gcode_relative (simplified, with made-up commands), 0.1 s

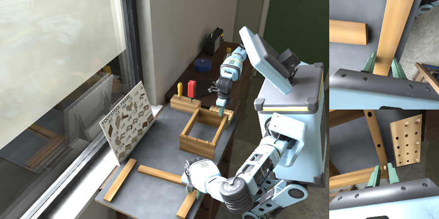R 370 -116 970, 0 -1 -100, 0 -100 1, 22. L 335 408 861, 0 0 -100, -100 5 0, 41. Base. Camera 40 1221 2078, 37 -69 -62, -90 -44 -4

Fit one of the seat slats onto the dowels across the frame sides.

T1 G91 G1 X0.4 Y-0.4 Z5.7
T2 G91 G1 X0.1 Y0.1 Z5.6 A0.0 B0.0 C0.0 S31.4
